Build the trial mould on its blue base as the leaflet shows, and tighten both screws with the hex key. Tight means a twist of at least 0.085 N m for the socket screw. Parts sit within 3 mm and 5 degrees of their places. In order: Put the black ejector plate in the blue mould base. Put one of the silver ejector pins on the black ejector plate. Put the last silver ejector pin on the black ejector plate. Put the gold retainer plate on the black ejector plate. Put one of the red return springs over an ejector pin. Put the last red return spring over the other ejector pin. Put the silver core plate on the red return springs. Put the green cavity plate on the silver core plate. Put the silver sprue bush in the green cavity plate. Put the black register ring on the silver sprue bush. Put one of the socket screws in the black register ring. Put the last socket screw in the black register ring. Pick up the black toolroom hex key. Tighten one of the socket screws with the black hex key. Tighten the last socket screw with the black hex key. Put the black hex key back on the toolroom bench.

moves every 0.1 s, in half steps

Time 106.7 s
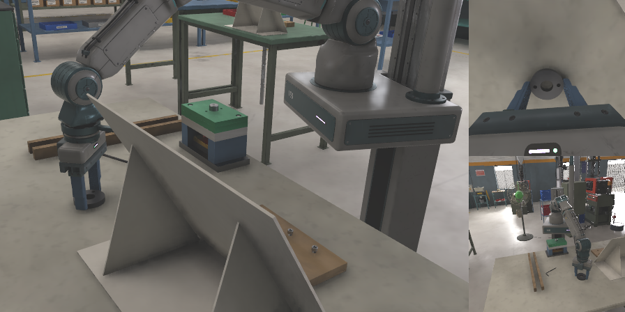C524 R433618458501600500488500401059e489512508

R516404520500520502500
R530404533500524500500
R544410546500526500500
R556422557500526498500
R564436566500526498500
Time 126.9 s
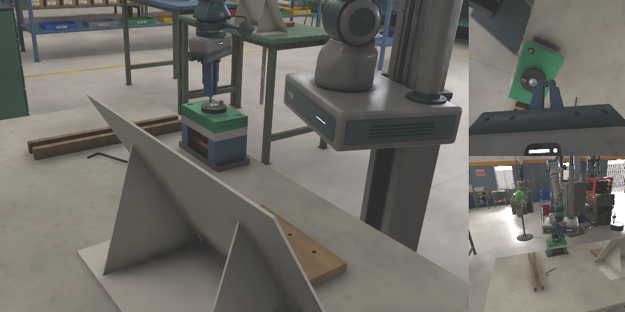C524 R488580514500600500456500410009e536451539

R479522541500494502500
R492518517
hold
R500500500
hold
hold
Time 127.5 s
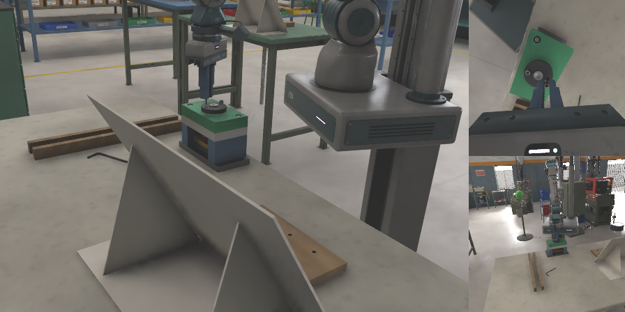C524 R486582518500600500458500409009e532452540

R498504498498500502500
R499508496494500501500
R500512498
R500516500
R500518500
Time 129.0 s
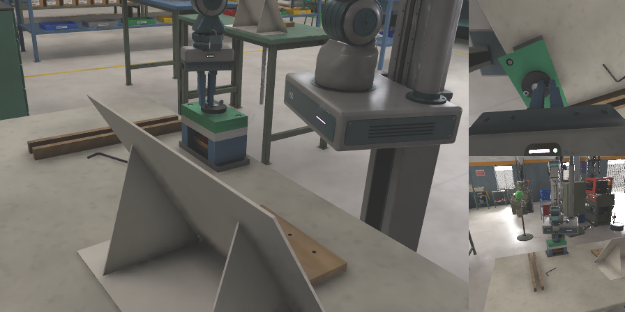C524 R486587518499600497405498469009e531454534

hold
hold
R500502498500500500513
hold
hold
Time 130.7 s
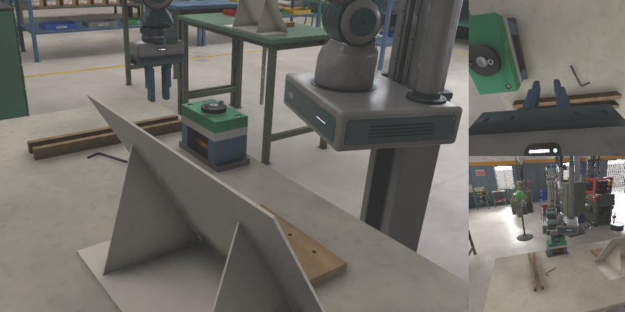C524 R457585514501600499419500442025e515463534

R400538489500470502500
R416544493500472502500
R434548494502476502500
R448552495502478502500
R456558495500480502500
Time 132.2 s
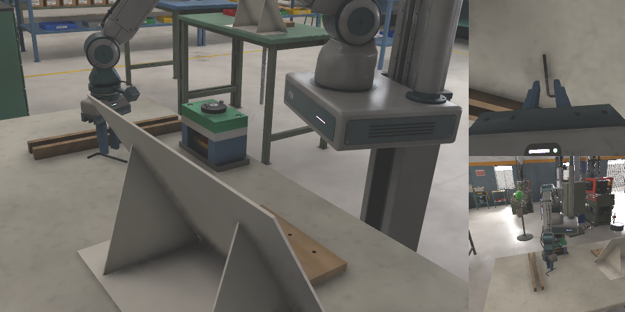C524 R430616511500600500450500414025e488494532

R500526500
R500520500
R500510500
hold
hold
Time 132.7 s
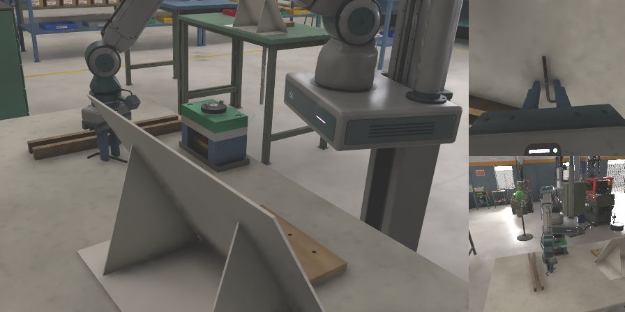C524 R430620511500600500450500414025e486497532

R500500500
R500498500
hold
R500498500500500500475
R500500500
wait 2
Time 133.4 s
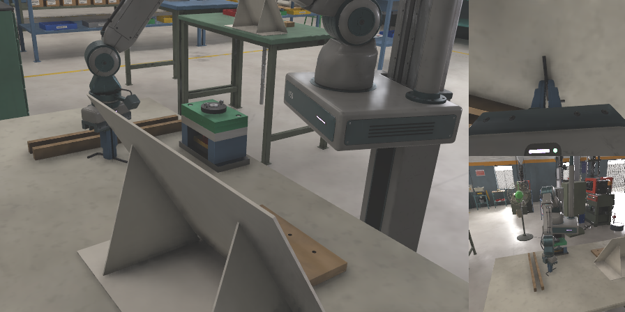C524 R430619511500600500450500414005e487496532

hold
hold
R504476503507514495500
R505452505517530487500
R509438506525546479500
R513438507531556470500
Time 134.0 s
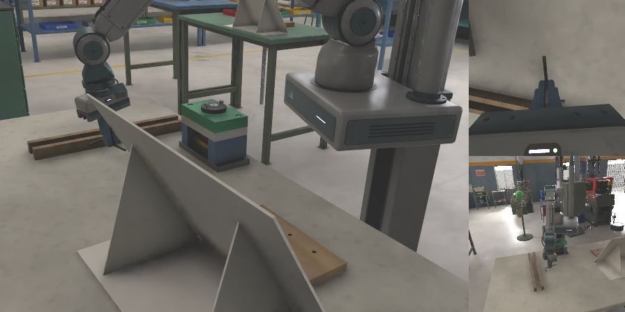C524 R432610512512599511431517429005e489495527

R517436506530562463500
R522434504527564461500
R528434504523564458500
R532434505518564455500
R535436501512564453500
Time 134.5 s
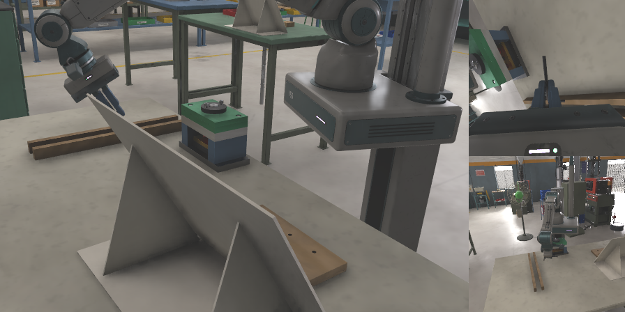C524 R438593513554583512419555482005e485505524

R538436502506566452500
R542440503500564451500
R546444503494564452500
R549450502487564452500e500480559
R551452502483566454500
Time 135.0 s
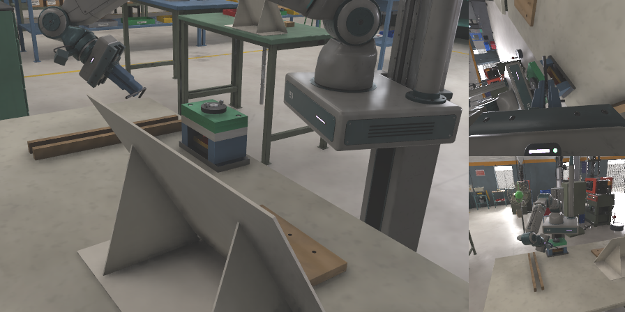C524 R450578513579553470450585518005e481508537

R551462502478566457500
R550468504474566460500
R550476506468566465500e520458592
R547482508466564468500e522466599
R539496508465560472500
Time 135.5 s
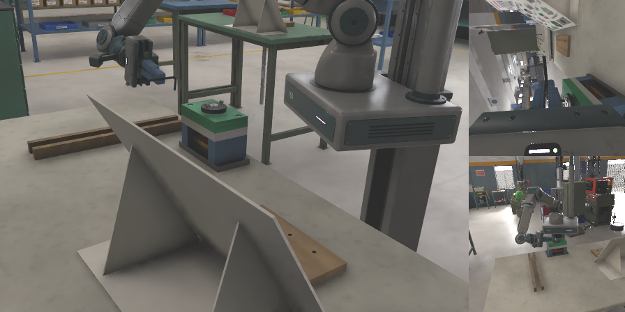C524 R462572515558514420491599511005e485497558

R527508506468552479500
R514512503480532488500
hold
R500500500500502500500
hold
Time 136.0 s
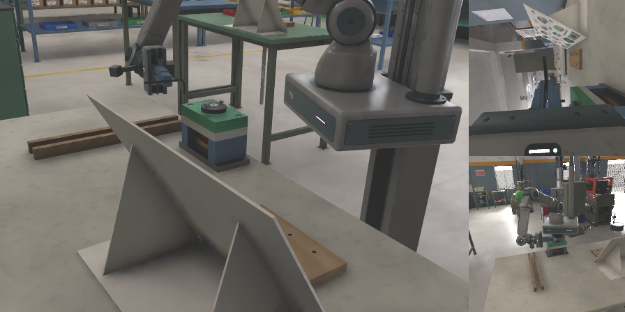C524 R465573515542501409500600501005e486498567

B499500500
B490500500
B475500500
B461500500
B454500500
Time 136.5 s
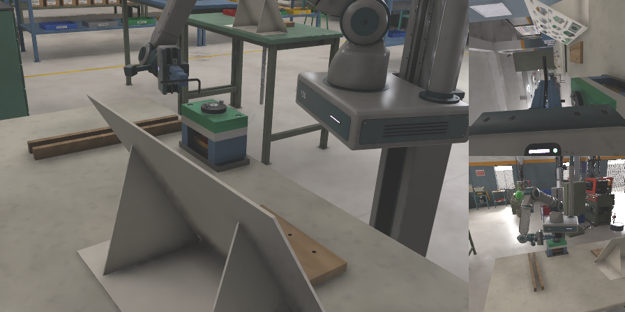C524 R476573518542501409500600501005e495498569

B458500500
B471500500
hold
hold
hold
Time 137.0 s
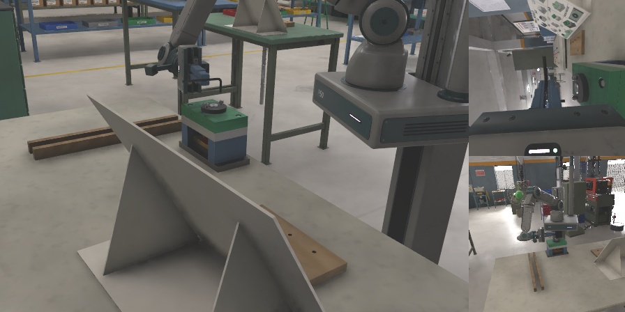C524 R485573520542501409500600501005e507498572

hold
hold
hold
R501508496
R503516495500500498500
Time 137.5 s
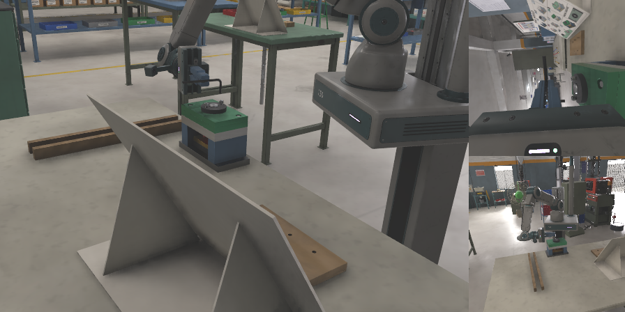C524 R486574520542501409500600501005e507498572

R502520492
R502518492498500498500
R503514495
R500510498
R500508500
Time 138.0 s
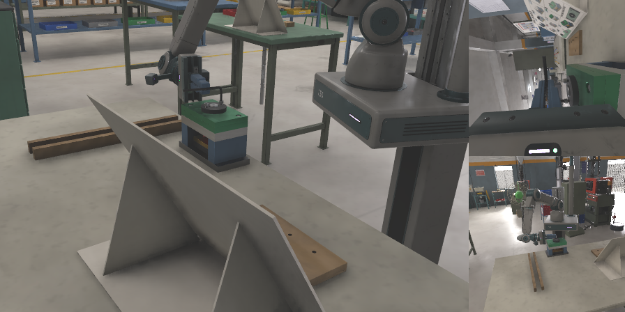C524 R486578519542499409502600500005e505502572

R500508500
hold
hold
hold
R500502500502502502517
hold
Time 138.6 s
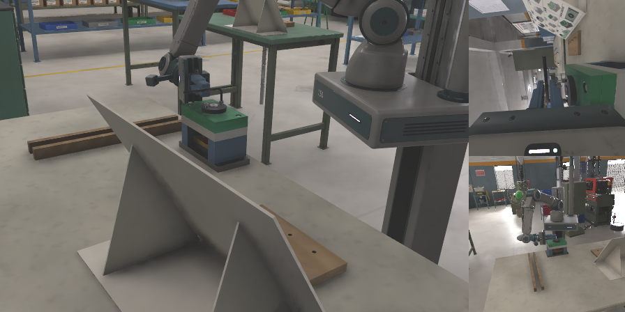C524 R486579519541500409501600500022e505502572

hold
hold
hold
hold
R492496519
R485490534
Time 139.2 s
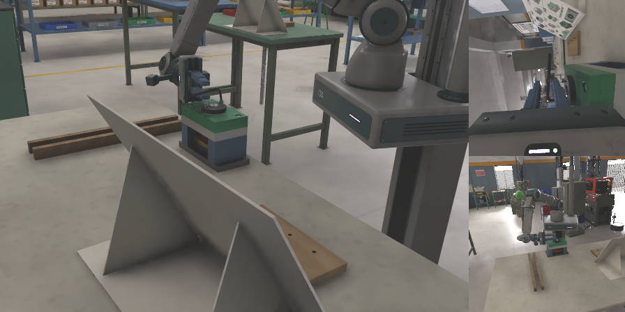C524 R485579520541500409501600500022e505502573

R488472530502498500500
R496456511509496504500
R505460497530488514500
R510472492550478527500
R510482484558474534500
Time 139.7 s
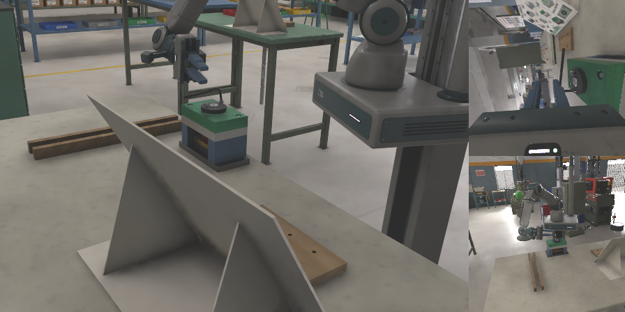C524 R485571523547522415490598519022e511489568

R511490478560474537500
R511498476559474541500
R511502476556474544478
R510506473554474546500
R508510473553474548500
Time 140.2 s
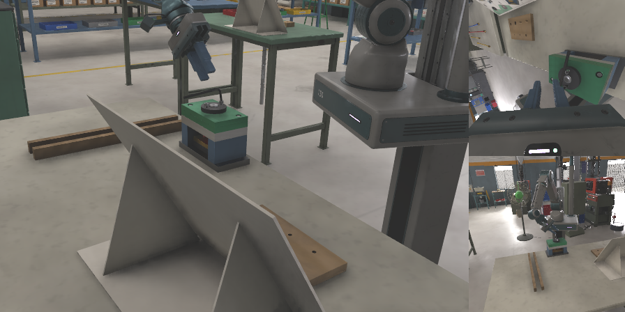C524 R487570517544576452449565556022e528468548

R503514474551474551500e577450426
R502520478548474553500
R499528485546474554500
R493536493540476553500
R495546497525484536500
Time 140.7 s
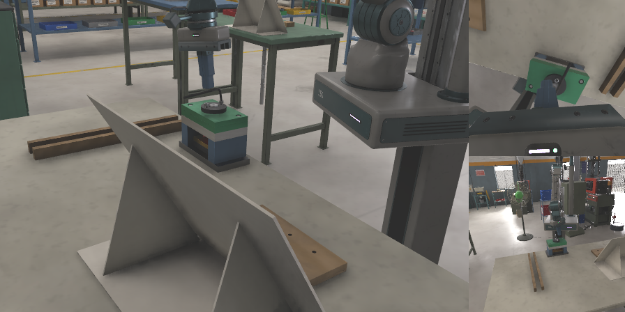C524 R487576512507600496418508556000e546458532

R498550500
R498538502504498503500
hold
hold
hold
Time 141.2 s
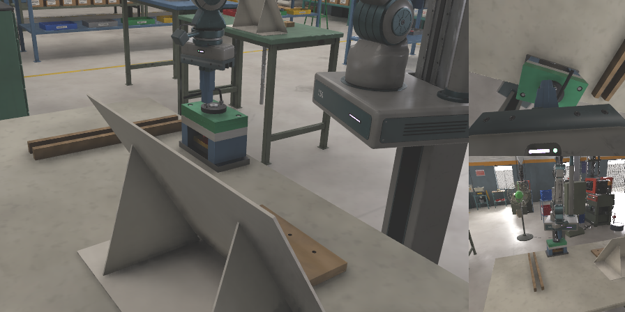C524 R487583512500600501415500553000e544460528

R484500519
R469500541498500500500
R471500572
R487500593
R525498595
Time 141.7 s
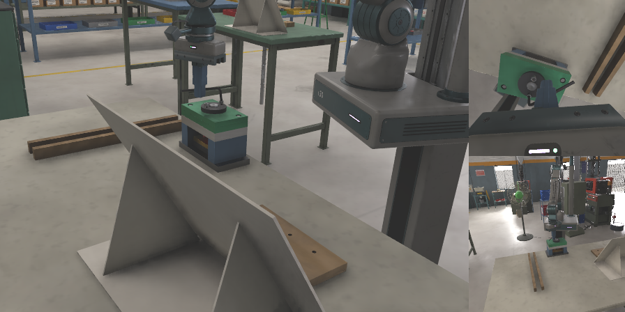C524 R482583525500600500415500553000e541460535

R559498582
R586500546
R598500510
R591500464
R574500429
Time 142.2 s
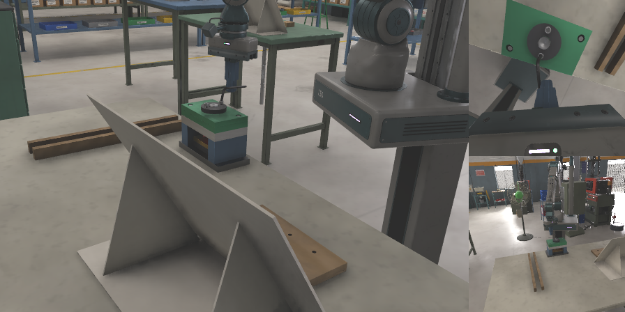C524 R503583534500600500415500553000e553453541

R535502407
R498502402
R455500413e476522450
R423500437
R405500476
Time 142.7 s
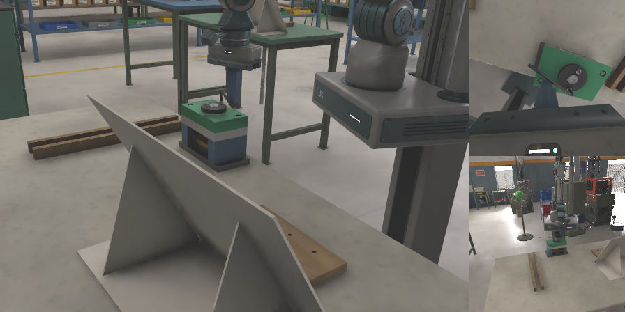C524 R499583512500600500415500553000e551456530

R401500516
R419500557
R446500585
R488500598
R527500597
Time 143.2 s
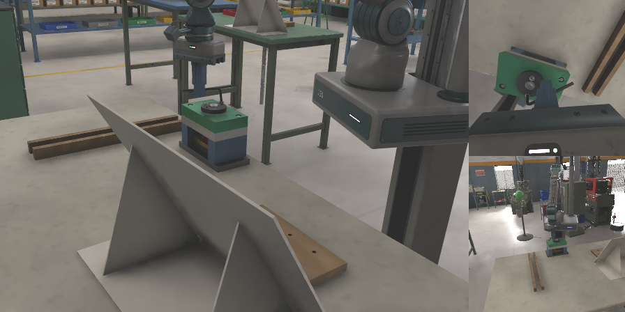C524 R482584526501600500415501553000e541460535

R567500573
R589500543
R598500500
R592500462
R567500424
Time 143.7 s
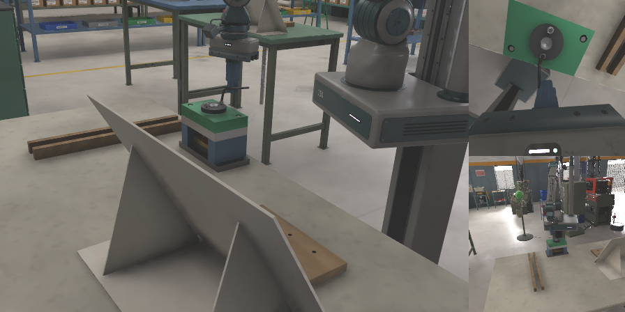C524 R503584533500600500415500553000e553453540

R532500404
R488500401
R450500414
R419500447
R404500480e448534475
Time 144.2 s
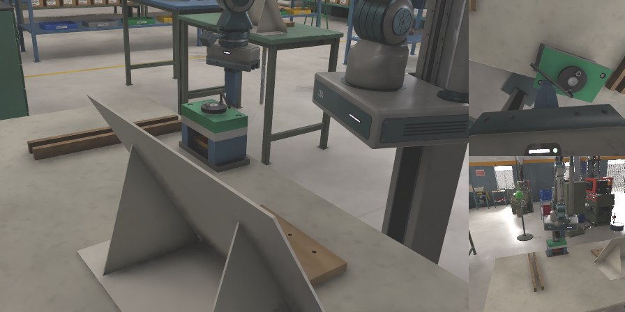C524 R498584511500600500415500553000e550456530

R405500525
R420500559
R453500588
R492500600
R536500593
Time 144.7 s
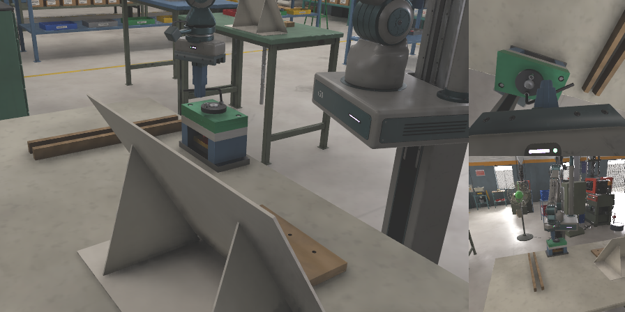C524 R482584527501600500415501553000e541460536

R569500571
R593500533
R599500496
R587500453
R563500421
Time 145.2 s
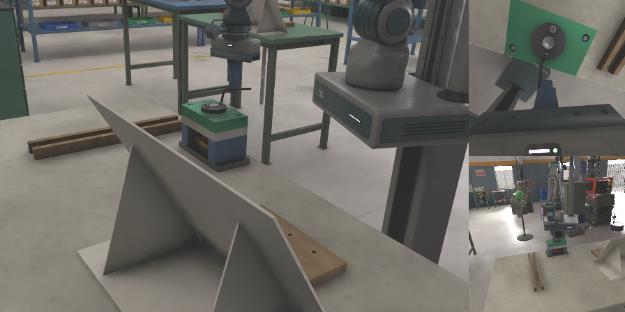C524 R504584532500600500415500553000e553453540

R524500405
R485500403
R443500421
R415500448
R402500490
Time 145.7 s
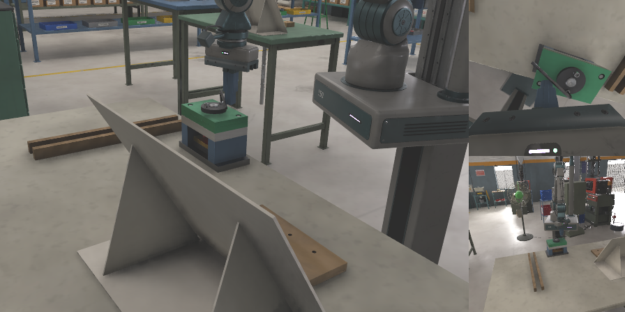C524 R498584511500600500415500553000e549457530

R405500527
R427500567
R457500591
R500500600e500490539
R540500592
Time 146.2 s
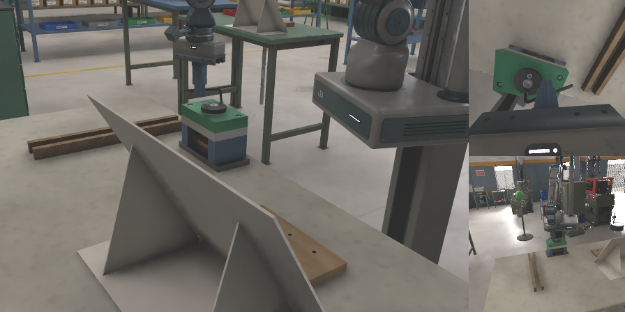C524 R483584528501600500415501553000e541460537

R575500562
R594500532
R597500487
R586500448
R556500418
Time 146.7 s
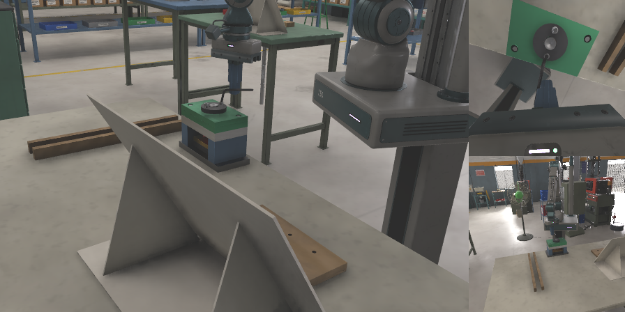C524 R504584532500600500415500553000e553453540

R522500402
R484500409
R458500426
R450500453
R458500475
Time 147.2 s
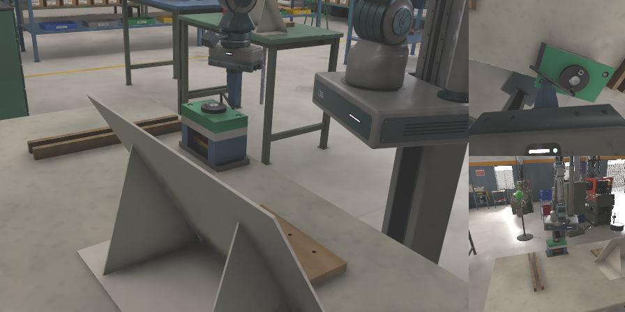C524 R501584512500600500415500553000e551456531

R475500491
hold
hold
R500500500
R500496500
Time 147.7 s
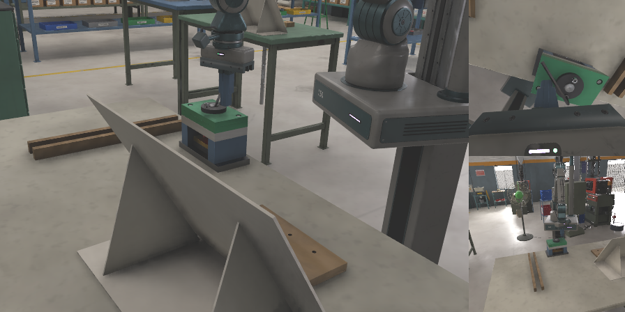C524 R498584510500600500415500553000e549457530

R504476501
R507458504502498500500
R505458517506480499500
R494472531511458496520
R482490545518440493500
